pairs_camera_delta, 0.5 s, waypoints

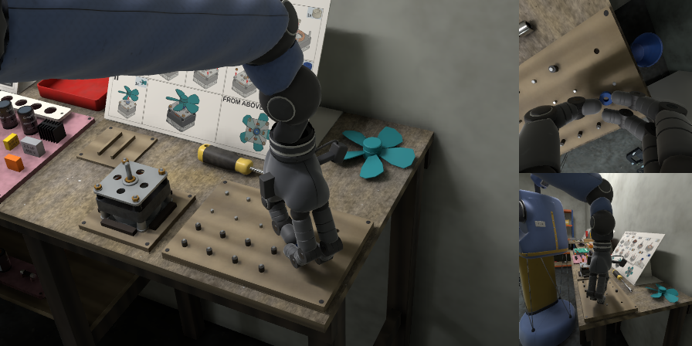R 56 110 1065, 7 79 61, 49 51 -71, 6, tips 0 -17 159, 15 18 161, -15 5 159. Camera 766, -7 -78 -62

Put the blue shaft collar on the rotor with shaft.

position x=-157 y=-94 z=+17 rotation rx=-0.2 ry=-0.6 rz=-0.1 grip=-6 thumb thumb_x=+0 thumb_y=+2 thumb_z=-2 index index_x=+0 index_y=-5 index_z=-2 middle middle_x=+0 middle_y=+0 middle_z=+0
